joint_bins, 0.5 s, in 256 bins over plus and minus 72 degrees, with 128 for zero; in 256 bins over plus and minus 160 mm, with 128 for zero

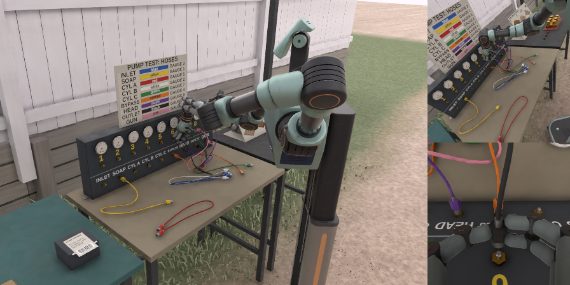R joints 14 47 88 37 -90 -55, 518 -541 157, 22 -17 -96, 61 79 0, 13, tips 0 -16 130, 12 15 130, -12 14 131. L joints 2 137 135 36 49 133, 351 98 554, 4 -94 -34, -91 11 -40, 126, tips 0 102 126, 12 -103 129, -12 -103 129. Torso joints 828. Base. Camera 333 1253 981, 0 -91 -42, -100 -2 3

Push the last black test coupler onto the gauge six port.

137 125 117 126 127 120 0 128 128 128 128 128 128 128 128 128 128 128 128 128 128 128 255 128 128 128 128 128 128 128 128 128 128 128 128 128
